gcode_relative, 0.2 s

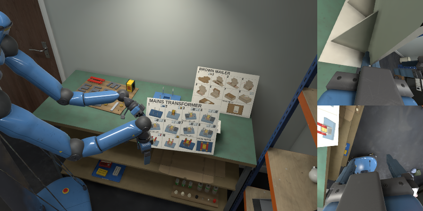R 590 -242 981, 0 0 -100, 0 -100 0, 94. L 692 -49 995, 50 -66 -56, -43 -75 50, 7. Base. Camera 358 -918 1936, 31 69 -65, 92 -38 4

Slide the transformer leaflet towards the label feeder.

T2 G91 G1 X4.7 Y-9.0 Z-0.2 A0.1 B0.0 C0.5 S0.0
